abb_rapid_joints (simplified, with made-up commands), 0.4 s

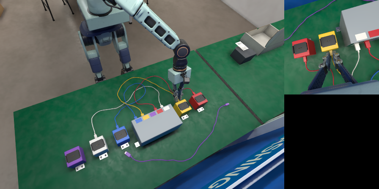R joints 7 67 45 79 104 -44 65, 685 191 63, 36 -1 -93, 1 -100 1, 11. Torso joints 411. Base. Camera 942 -195 764, -44 26 -86, 44 90 5
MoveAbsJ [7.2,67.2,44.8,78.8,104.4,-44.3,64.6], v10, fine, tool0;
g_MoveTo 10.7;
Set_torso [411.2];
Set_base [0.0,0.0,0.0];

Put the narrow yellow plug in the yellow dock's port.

MoveAbsJ [7.4,65.1,43.2,82.9,101.0,-41.2,70.0], v50, fine, tool0;
g_MoveTo 0.0;
Set_base [0.8,0.1,0.0];
